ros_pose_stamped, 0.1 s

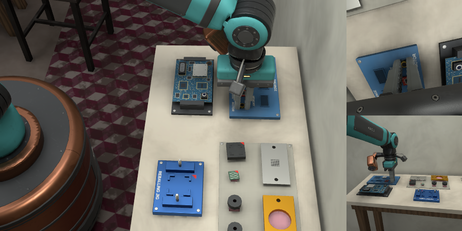R 759 179 24, 0 0 -100, -91 -42 0, 10. Camera 990 -457 799, -34 54 -77, 87 49 -5
pose: {position: {x: 0.7588, y: 0.1788, z: 0.0240}, orientation: {x: -0.842, y: 0.539, z: 0.000, w: 0.001}}
gripper: {position: 0.0096}

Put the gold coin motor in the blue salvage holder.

pose: {position: {x: 0.7588, y: 0.1787, z: 0.0233}, orientation: {x: -0.842, y: 0.539, z: -0.001, w: 0.001}}
gripper: {position: 0.0236}
